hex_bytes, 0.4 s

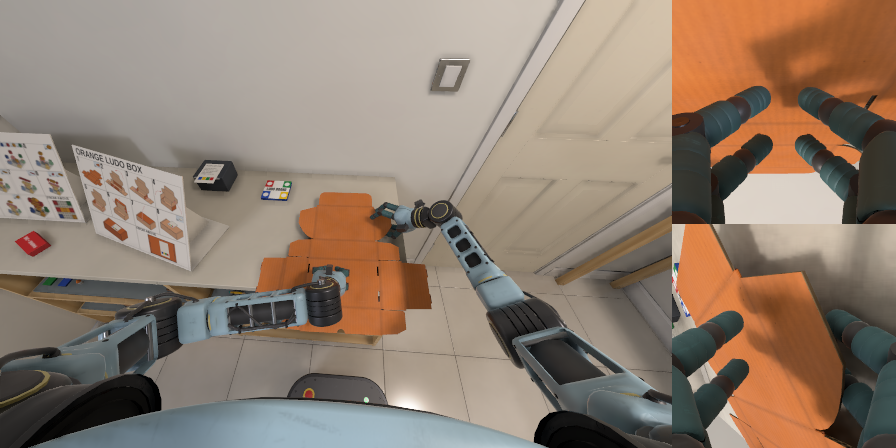R 154 602 485, -63 64 43, 53 77 -36, 50, tips 19 -33 131, 19 33 131, -19 33 131, -19 -33 131. L -14 601 283, 4 78 62, -100 -1 7, 16, tips 18 16 131, 19 -16 131, -19 -16 131, -19 16 131. Base. Head 4 52. Camera 1446, 0 79 62, 100 0 0

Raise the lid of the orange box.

7A87E17F18FE8717638DC8008008008008008008008008008008008008618058D77FF7E47FAD9F800800800800800800800800800800800800800800800800800
